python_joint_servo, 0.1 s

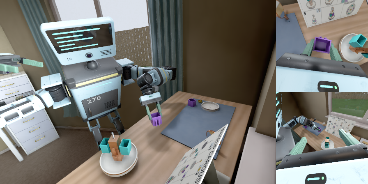R joints 102 64 0 121 -59 85 8, 342 -266 547, 48 81 -34, 87 -49 6, 110. L joints 108 52 -74 130 -123 81 60, 512 177 191, 57 -16 -81, -28 -96 0, 49. Torso joints 376. Base. Camera 965 -141 589, -81 42 -40, 51 85 -14
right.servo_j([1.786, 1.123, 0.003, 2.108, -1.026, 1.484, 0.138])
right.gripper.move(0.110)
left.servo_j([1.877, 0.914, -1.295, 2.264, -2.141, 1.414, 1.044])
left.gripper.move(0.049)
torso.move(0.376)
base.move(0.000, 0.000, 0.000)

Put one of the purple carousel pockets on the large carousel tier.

right.servo_j([1.800, 1.121, -0.004, 2.103, -1.026, 1.487, 0.140])
left.servo_j([1.913, 0.811, -1.306, 2.294, -2.116, 1.436, 1.048])
left.gripper.move(0.044)
torso.move(0.374)
